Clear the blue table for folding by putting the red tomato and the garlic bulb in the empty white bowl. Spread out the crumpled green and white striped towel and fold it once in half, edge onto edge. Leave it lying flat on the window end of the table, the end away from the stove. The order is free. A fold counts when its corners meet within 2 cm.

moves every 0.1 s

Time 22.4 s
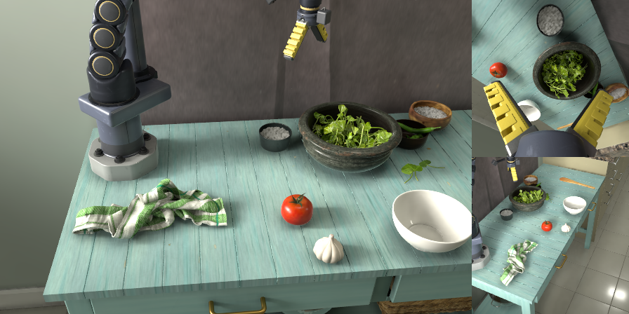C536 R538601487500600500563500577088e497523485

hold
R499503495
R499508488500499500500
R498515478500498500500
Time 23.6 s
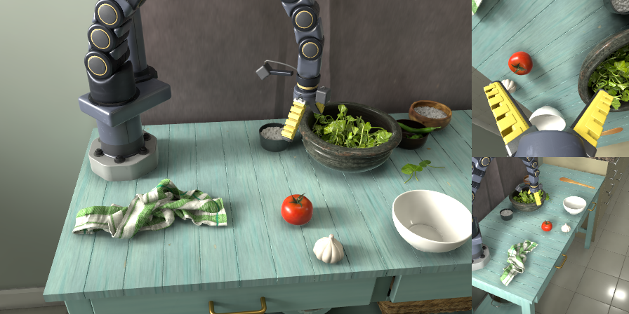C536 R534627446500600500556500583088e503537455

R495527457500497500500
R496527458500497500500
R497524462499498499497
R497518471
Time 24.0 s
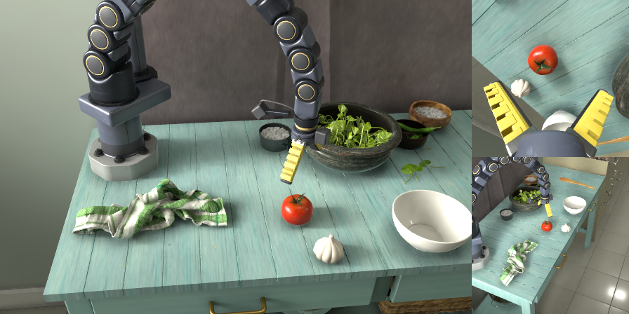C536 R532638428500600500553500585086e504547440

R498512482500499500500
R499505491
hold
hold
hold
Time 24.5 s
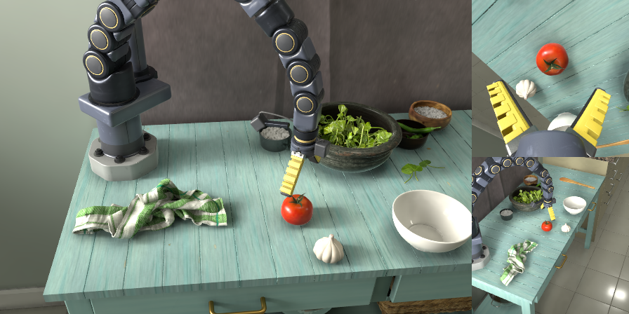C536 R531640425500600500553500585085e504550436

hold
R500510501
R500521502
R500529503
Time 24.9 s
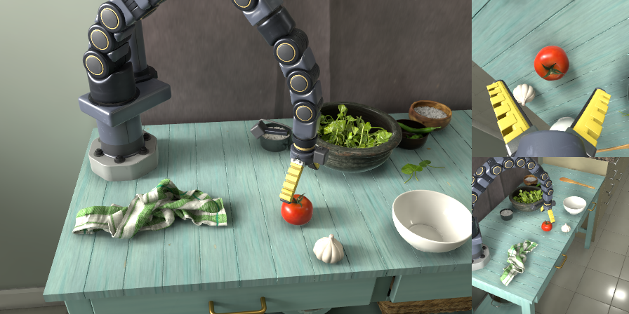C536 R531646425500600500553500585085e505553436

R501533502
R501530502
R500526502500500501493
R500521500
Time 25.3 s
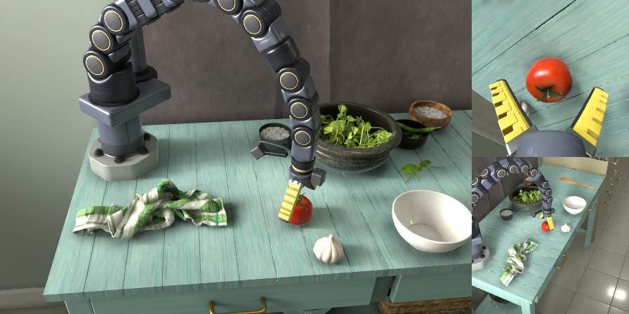C536 R531659426499600500553500585080e510564435

R501516499499500499472
R501508500
R500502500500500500500
hold
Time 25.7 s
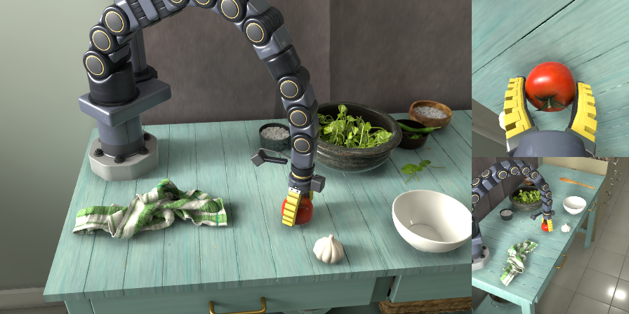C536 R532662426500600500553501585059e511568435

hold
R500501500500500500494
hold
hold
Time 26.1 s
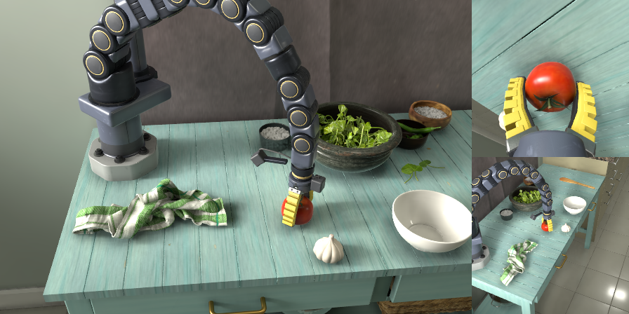C536 R532662426500600500553501585059e511568435

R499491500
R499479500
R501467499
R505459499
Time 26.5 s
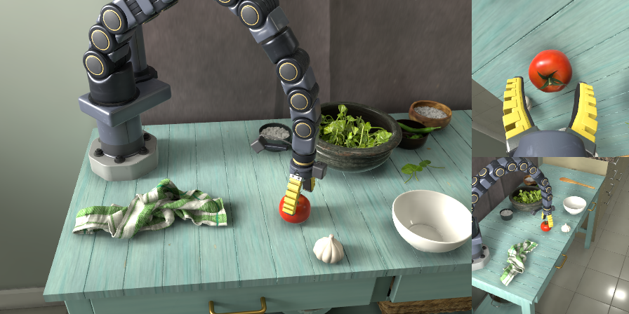C536 R532651426500600499553500585063e509561436

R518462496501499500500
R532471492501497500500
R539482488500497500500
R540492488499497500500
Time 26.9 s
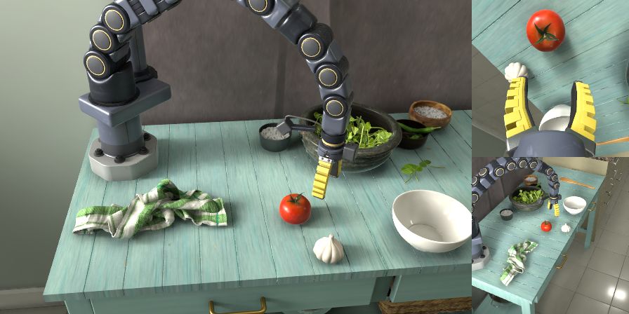C536 R546641422500600500549500587056e512556437

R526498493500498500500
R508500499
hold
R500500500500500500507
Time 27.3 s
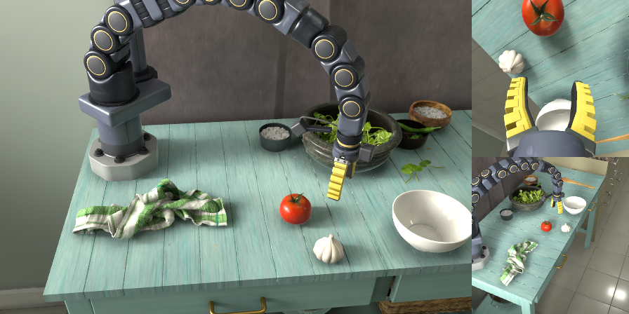C536 R550640421500600500548500588056e516559437

R493501501
R482502505500501500522
R470503509500502500500
R460505512500503500508
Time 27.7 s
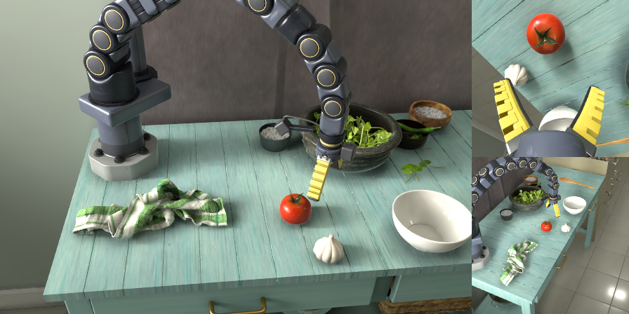C536 R541641424500600500550500587083e511555437

R463503511500503500500
R472503508500502500500
R485502504
hold
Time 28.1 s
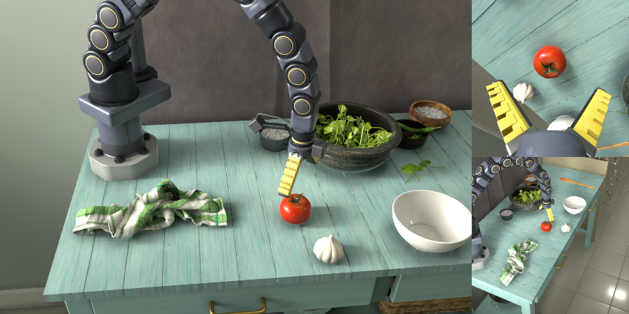C536 R530642427500600500552500585086e504551437

hold
hold
hold
R500509500
R500520500
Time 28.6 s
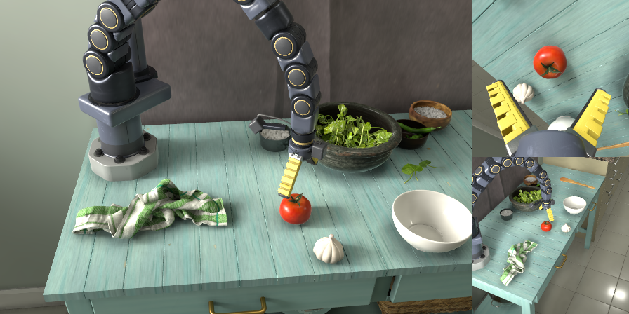C536 R531643427500600500552500585086e505552437

R501529500
R501533501
R500530501
R500525500500501501493
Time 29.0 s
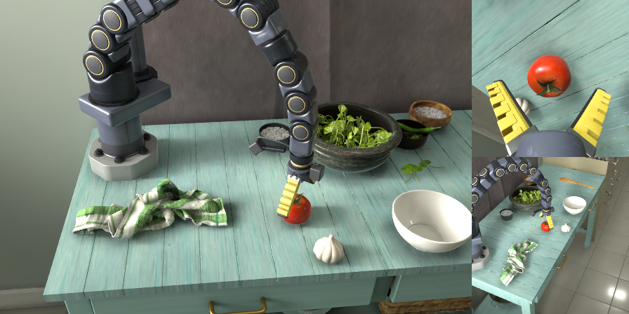C536 R531657427500600500552500585086e509563435

R500520500
R500515500500500500471
R500509500
hold
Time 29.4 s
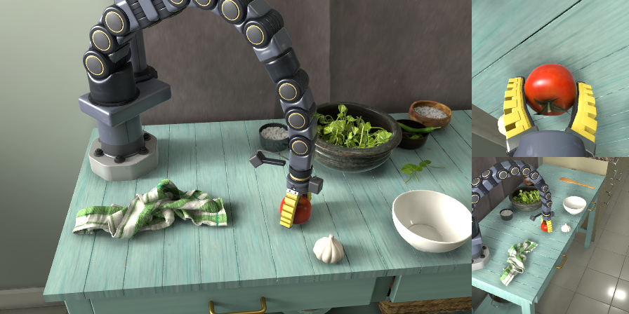C536 R531664427499600500553500585059e511569435

hold
hold
hold
R499493500
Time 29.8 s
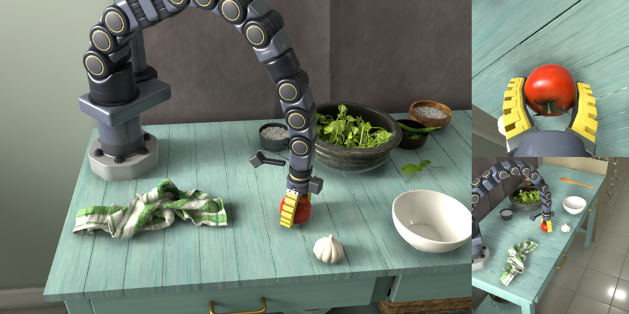C536 R531663427499600500553500585058e511569435

R499485500499500499500
R499476500
R500470500
R506464498
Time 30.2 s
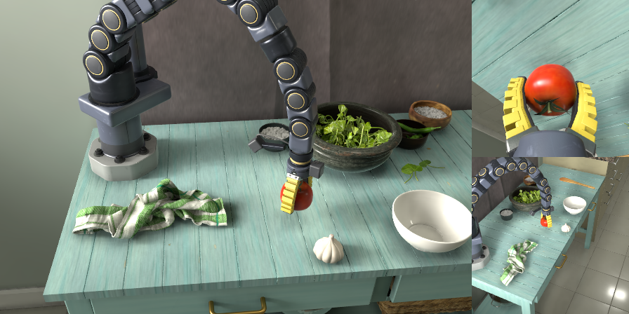C536 R531652427500600499553500585058e508560436

R513463496
R528470493500498500500
R541480489500496500500
R543490488500496500500
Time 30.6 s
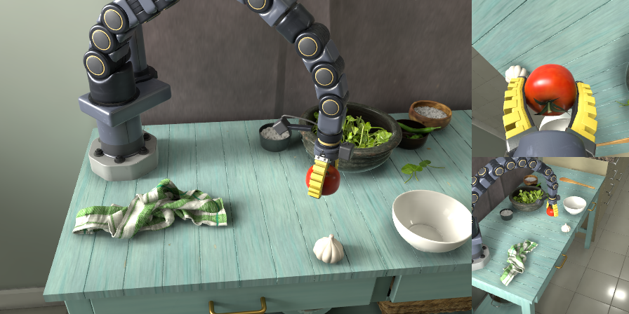C536 R545641423500600500550500587058e511555437

R542497489500497500500
R542498489499497498500
R541498489498497496500e519524498
R542498490497497493500
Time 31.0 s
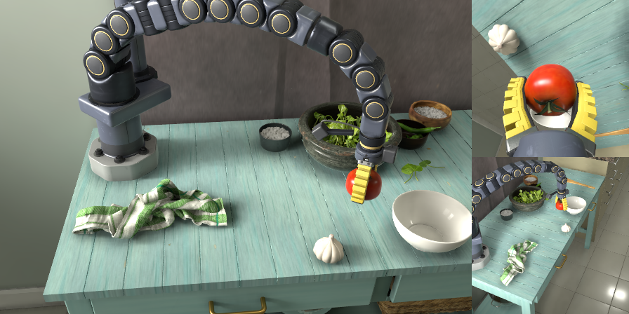C536 R561640419503600498546500589058e521565437

R545498489494496486500
R550498487490496479500
R549499487489496476500
R547497487489496475500
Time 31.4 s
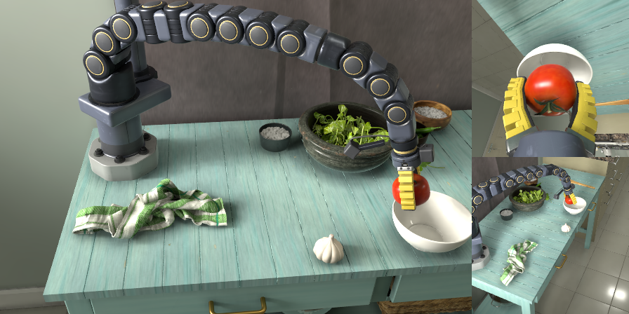C536 R584640413534593486539499592058e525574438

R536497490491498480500
R523498494494499487500
R511499497496499493500
hold
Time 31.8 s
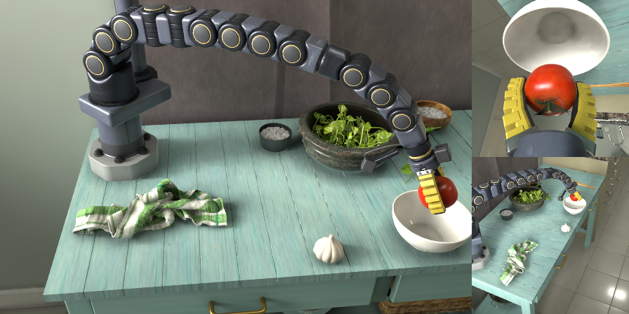C536 R593639411549585480538501593058e526579439

hold
R503511499500500499500
R505523498500500498500
R505532498499500497500
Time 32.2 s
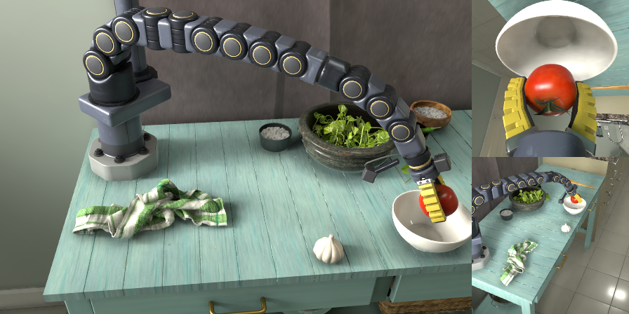C536 R594646410551583479538500593058e526584438

R505535498499500497500
R504529498
R503520499
R501515500
